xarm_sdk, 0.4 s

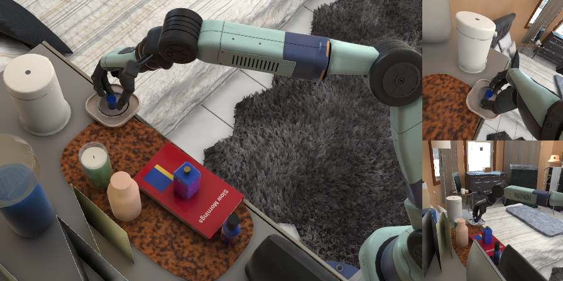R 677 -331 35, 19 24 -95, 78 -62 0, 28, tips 25 25 125, 23 74 124, 5 63 126, -10 40 65, -21 39 60. Camera 576 290 931, -9 -49 -87, -100 8 6
arm.set_servo_cartesian([676.5, -331.0, 35.2, 180.0, -18.0, 51.6])
arm.set_gripper_position(247)
arm.move_thumb(25.5, 25.4, 125.0)
arm.move_index(22.6, 73.7, 123.9)
arm.move_middle(4.9, 63.0, 126.0)
arm.move_ring(-9.9, 39.8, 65.4)
arm.move_little(-21.0, 39.1, 59.8)

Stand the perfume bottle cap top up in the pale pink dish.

arm.set_servo_cartesian([643.4, -326.7, 108.2, 180.1, -21.5, 51.5])
arm.set_gripper_position(207)
arm.move_thumb(21.5, 29.9, 124.6)
arm.move_index(21.6, 71.7, 124.9)
arm.move_middle(3.9, 63.3, 124.7)
arm.move_ring(-10.0, 39.9, 64.9)
arm.move_little(-20.7, 39.1, 59.8)
